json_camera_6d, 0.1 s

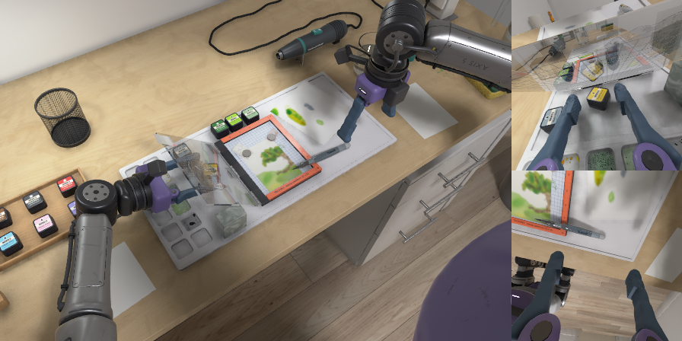R 213 -94 809, -3 57 82, 83 -45 34, 100. L -109 3 843, 79 -28 55, 56 69 -46, 56. Camera 726, 3 -57 -82
{"right": {"position": [0.213, -0.094, 0.809], "rotation": [-0.564, -0.687, 0.458, 0.825, -0.452, 0.338], "gripper": 0.100}, "left": {"position": [-0.109, 0.003, 0.843], "rotation": [0.251, -0.674, -0.695, 0.562, 0.686, -0.462], "gripper": 0.056}}

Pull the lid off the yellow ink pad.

{"right": {"position": [0.213, -0.094, 0.809], "rotation": [-0.564, -0.687, 0.458, 0.826, -0.452, 0.338], "gripper": 0.100}, "left": {"position": [-0.102, 0.000, 0.848], "rotation": [0.252, -0.674, -0.695, 0.564, 0.685, -0.460], "gripper": 0.056}}
